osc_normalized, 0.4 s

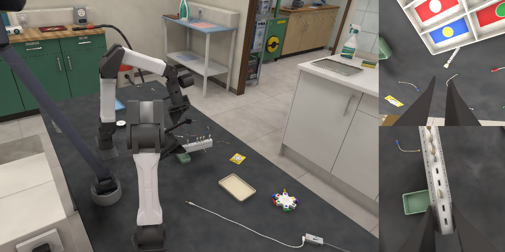R 316 37 85, 52 -1 -85, -3 -100 -1, 27. L 374 242 78, 19 -31 -93, 49 85 -19, 18. Camera -62 -728 727, 40 75 -53, 89 -45 3

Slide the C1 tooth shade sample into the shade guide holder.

[0.000, 0.000, 0.000, 0.000, 0.000, 0.000, 0.42, 0.098, -0.043, -0.091, 0.186, -0.245, -0.331, 0.51]
